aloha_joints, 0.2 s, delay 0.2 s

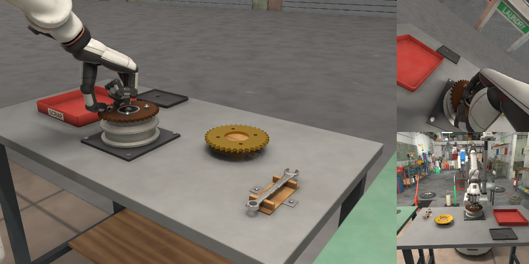R joints -2 -12 134 -11 24 2, 527 35 83, 0 1 -100, 100 -3 0, 8, tips 25 46 155, 25 88 156, 9 62 104, -14 57 94, -30 56 84. Torso joints 409. Base. Camera 18 -751 409, 66 64 -39, 69 -73 -1
[-0.039, -0.202, 2.345, -0.186, 0.412, 0.035, 0.06, 0.025, 0.046, 0.155, 0.025, 0.088, 0.156, 0.009, 0.062, 0.104, -0.014, 0.057, 0.094, -0.030, 0.056, 0.084, 0.409, 0.000, 0.000, 0.000]

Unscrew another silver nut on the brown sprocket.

[-0.159, -0.194, 2.336, -0.748, 0.562, 0.795, 0.06, 0.025, 0.046, 0.155, 0.025, 0.087, 0.156, 0.009, 0.062, 0.104, -0.014, 0.057, 0.093, -0.030, 0.056, 0.083, 0.409, 0.000, 0.000, 0.000]
